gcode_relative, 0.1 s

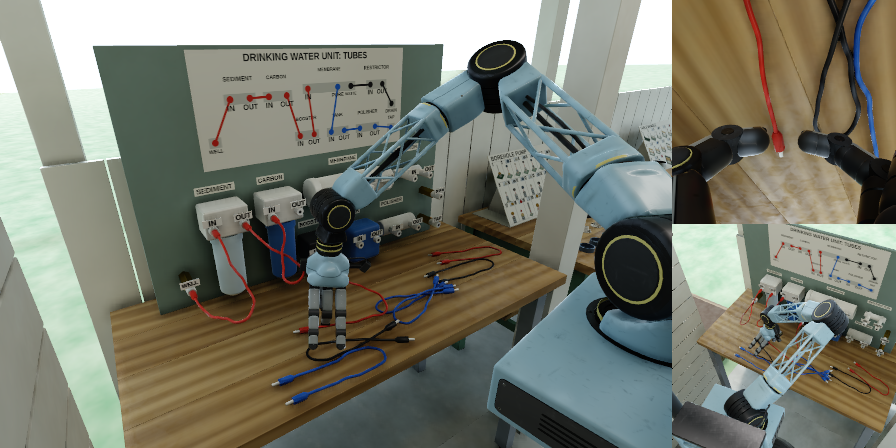R 634 159 58, 6 8 -99, -81 58 0, 26, tips 0 -26 158, 30 123 159, 0 23 160, -30 125 157. Base. Camera 8 627 636, 71 -58 -39, -64 -76 -3

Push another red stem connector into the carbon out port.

G91 G1 X11.1 Y15.1 Z5.0 A0.2 B0.2 C2.3 S26.2
